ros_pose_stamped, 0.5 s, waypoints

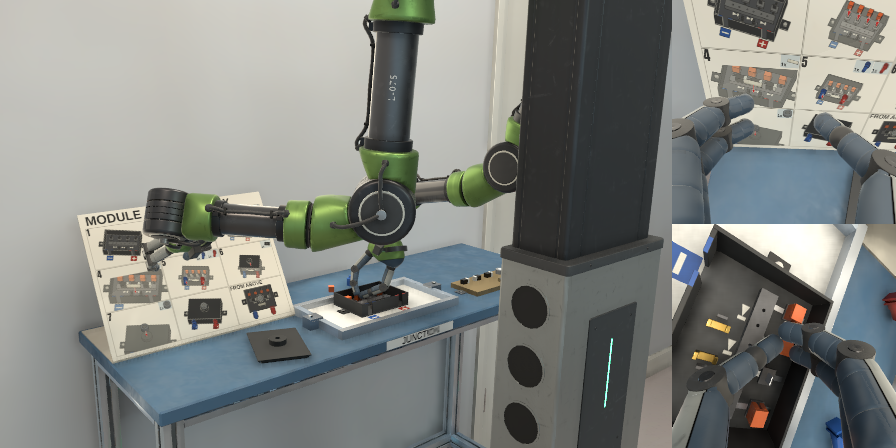R 497 -61 896, 22 50 -84, 78 43 46, 0, tips 0 -9 145, 12 4 145, -12 11 147. L 502 402 1059, 82 -3 -58, -3 -100 0, 50, tips 0 34 146, 12 -33 146, -12 -33 147. Base. Camera -689 899 1434, 78 -58 -24, -60 -80 0
right_pose: {position: {x: 0.4966, y: -0.0613, z: 0.8963}, orientation: {x: -0.452, y: -0.845, z: -0.284, w: 0.019}}
right_gripper: {position: 0.0000}
right_thumb: {thumb_x: 0.0000, thumb_y: -0.0093, thumb_z: 0.1452}
right_index: {index_x: 0.0115, index_y: 0.0043, index_z: 0.1449}
right_middle: {middle_x: -0.0115, middle_y: 0.0111, middle_z: 0.1466}
left_pose: {position: {x: 0.5020, y: 0.4024, z: 1.0588}, orientation: {x: 0.888, y: -0.013, z: 0.460, w: 0.008}}
left_gripper: {position: 0.0498}
left_thumb: {thumb_x: 0.0000, thumb_y: 0.0343, thumb_z: 0.1455}
left_index: {index_x: 0.0115, index_y: -0.0327, index_z: 0.1464}
left_middle: {middle_x: -0.0115, middle_y: -0.0325, middle_z: 0.1465}
base: {forward: 0.0000, left: 0.0000, turn_left: 0.000}

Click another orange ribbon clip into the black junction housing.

right_pose: {position: {x: 0.4977, y: -0.0607, z: 0.8992}, orientation: {x: -0.452, y: -0.845, z: -0.284, w: 0.019}}
right_thumb: {thumb_x: 0.0000, thumb_y: -0.0039, thumb_z: 0.1428}
right_index: {index_x: 0.0115, index_y: 0.0044, index_z: 0.1453}
right_middle: {middle_x: -0.0115, middle_y: 0.0067, middle_z: 0.1453}
left_pose: {position: {x: 0.5017, y: 0.4023, z: 1.0589}, orientation: {x: 0.888, y: -0.013, z: 0.460, w: 0.008}}
left_gripper: {position: 0.0500}
left_thumb: {thumb_x: 0.0000, thumb_y: 0.0345, thumb_z: 0.1456}
left_index: {index_x: 0.0115, index_y: -0.0324, index_z: 0.1465}
left_middle: {middle_x: -0.0115, middle_y: -0.0323, middle_z: 0.1465}
base: {forward: 0.0001, left: -0.0001, turn_left: 0.000}
